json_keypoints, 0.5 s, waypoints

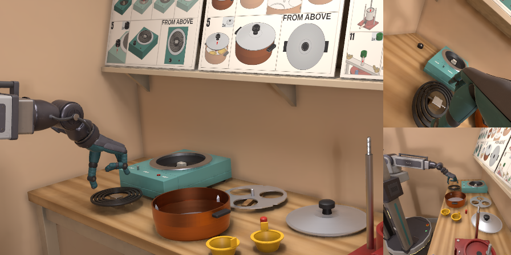R 309 -562 85, 9 -3 -100, 33 -94 6, 56, tips 15 -4 122, 16 99 120, 6 36 87, -9 32 78, -19 33 70. Base. Camera -1129 -259 520, 91 -34 -22, -36 -93 -8
{"arm": {"points": [298.4, -558.6, 204.0, 296.7, -526.5, 82.3, 321.6, -598.2, 86.8], "thumb": [14.9, -3.6, 122.3], "index": [15.7, 98.7, 120.1], "middle": [6.4, 36.2, 87.0], "ring": [-9.0, 31.7, 78.1], "little": [-18.7, 32.6, 70.0]}, "base": [0.0, 0.0, 0.000]}

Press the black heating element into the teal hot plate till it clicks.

{"arm": {"points": [303.7, -551.2, 184.8, 288.8, -510.2, 66.6, 315.1, -582.2, 63.3], "thumb": [15.0, -3.7, 122.0], "index": [15.7, 98.8, 120.5], "middle": [7.0, 36.5, 87.1], "ring": [-9.2, 31.8, 78.3], "little": [-17.9, 32.0, 70.4]}, "base": [0.4, 0.1, 0.000]}
